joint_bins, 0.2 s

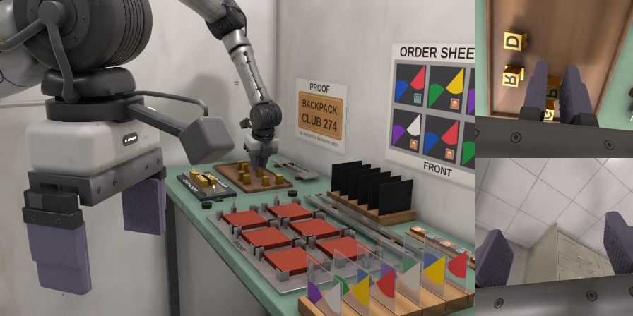R joints 5 47 4 105 50 -108 9, 410 -486 1170, 0 0 -100, 0 -100 0, 94. L joints 18 75 -80 93 52 -53 -10, 197 563 943, -22 26 -94, 74 67 0, 16. Torso joints 649. Base. Camera 626 -766 1326, -34 91 -25, 94 35 -2

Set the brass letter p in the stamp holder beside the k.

128 128 128 128 128 128 128 255 120 144 126 158 116 127 150 0 128 128 128 128
